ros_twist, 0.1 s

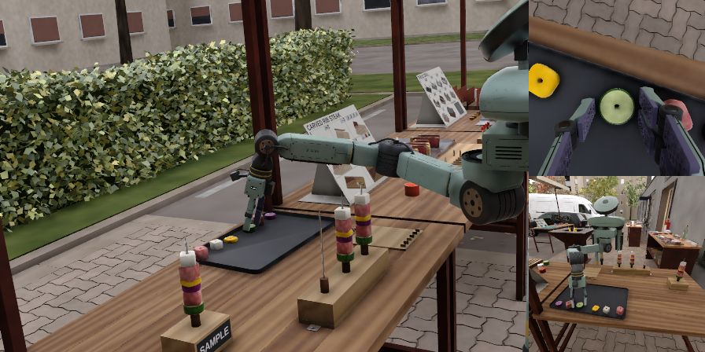R 915 -6 854, 28 8 -96, 26 -97 0, 48. Base. Camera -79 1475 1437, 52 -82 -24, -86 -51 -9

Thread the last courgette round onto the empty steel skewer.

twist: {linear: {x: 0.002, y: -0.002, z: -0.005}, angular: {x: 0.00, y: 0.00, z: 0.00}}
gripper: {position: 0.048}
cmd_vel: {linear: {x: 0.000, y: 0.000}, angular: {z: 0.00}}
